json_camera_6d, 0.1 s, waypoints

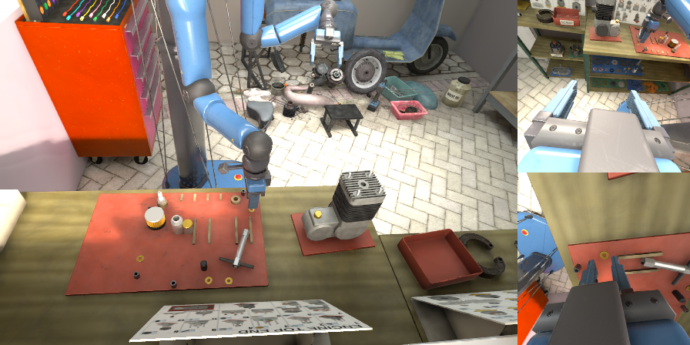R -20 84 946, -7 68 73, 16 73 -67, 29. L 255 -420 1177, -8 98 -18, -100 -8 -3, 94. Base. Camera 803, 8 -68 -72
{"right": {"position": [-0.020, 0.084, 0.946], "rotation": [0.984, -0.067, 0.165, 0.162, 0.726, -0.668], "gripper": 0.029}, "left": {"position": [0.255, -0.420, 1.177], "rotation": [0.045, -0.181, -0.983, -0.996, -0.084, -0.030], "gripper": 0.094}, "base": [0.000, 0.000, 0.000]}

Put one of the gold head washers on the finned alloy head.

{"right": {"position": [-0.020, 0.084, 0.946], "rotation": [0.984, -0.068, 0.165, 0.162, 0.726, -0.668], "gripper": 0.029}, "left": {"position": [0.255, -0.421, 1.177], "rotation": [0.045, -0.181, -0.983, -0.996, -0.084, -0.030], "gripper": 0.094}, "base": [0.000, 0.000, -0.001]}
